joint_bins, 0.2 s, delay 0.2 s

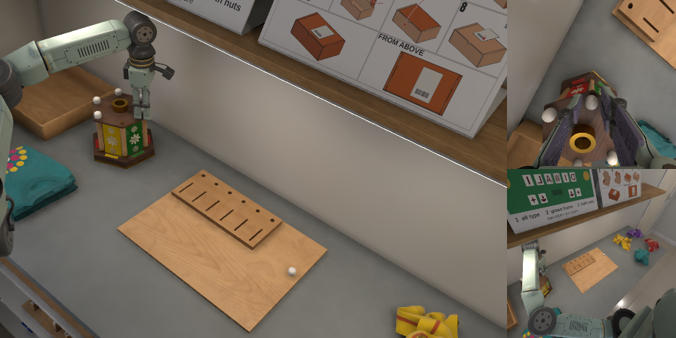R joints -54 108 85 76 74 99 33, 793 146 163, 0 0 -100, -83 -55 0, 30. Torso joints 610. Base. Camera -28 -775 1025, 63 41 -66, 61 -79 9

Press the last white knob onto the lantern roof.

130 133 125 124 124 133 128 64 128 128 128 128
